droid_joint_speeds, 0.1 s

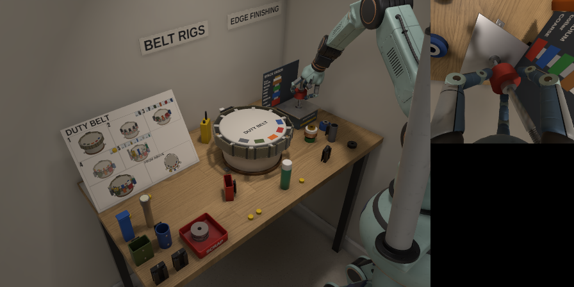R joints 26 40 87 31 29 -52, 600 -243 145, 41 2 -91, 91 3 41, 49, tips 0 -27 145, 29 20 147, -28 21 147. Torso joints 285. Camera -252 790 832, 67 -45 -59, -58 -81 -4

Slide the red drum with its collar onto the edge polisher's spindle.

[-0.01, 0.19, -0.02, 0.20, -0.14, -0.22, 0.76, 0.000, 0.000, 0.000, 0.000, 0.000, 0.000, 0.000, 0.000, 0.000, 0.000]
